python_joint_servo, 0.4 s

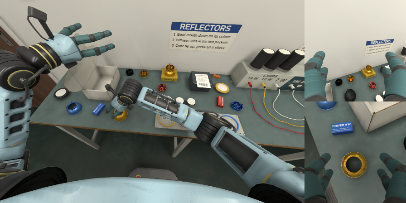R joints 49 -5 -68 88 38 -77 105, 422 201 881, 24 47 -85, 89 -46 -1, 94, tips 19 -55 131, 19 55 131, -19 55 131, -19 -55 131. L joints 8 45 16 143 -125 55 -74, 493 222 1187, 89 -44 -7, -44 -90 4, 112, tips 19 66 131, 19 -66 131, -19 -66 131, -19 66 131. Torso joints 672. Base. Camera 125 8 1362, 58 4 -82, 7 -100 0
right.servo_j([0.863, -0.081, -1.188, 1.542, 0.670, -1.348, 1.825])
right.gripper.move(0.094)
right.move_thumb(0.019, -0.055, 0.131)
right.move_index(0.019, 0.055, 0.131)
right.move_middle(-0.019, 0.055, 0.131)
right.move_ring(-0.019, -0.055, 0.131)
left.servo_j([0.148, 0.786, 0.273, 2.488, -2.176, 0.962, -1.300])
left.gripper.move(0.112)
left.move_thumb(0.019, 0.066, 0.131)
left.move_index(0.019, -0.066, 0.131)
left.move_middle(-0.019, -0.066, 0.131)
left.move_ring(-0.019, 0.066, 0.131)
torso.move(0.672)
base.move(0.000, 0.000, 0.000)

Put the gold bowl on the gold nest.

right.servo_j([0.868, -0.123, -1.204, 1.492, 0.652, -1.350, 1.836])
right.move_ring(-0.019, -0.056, 0.131)
left.servo_j([0.148, 0.785, 0.273, 2.487, -2.175, 0.960, -1.301])
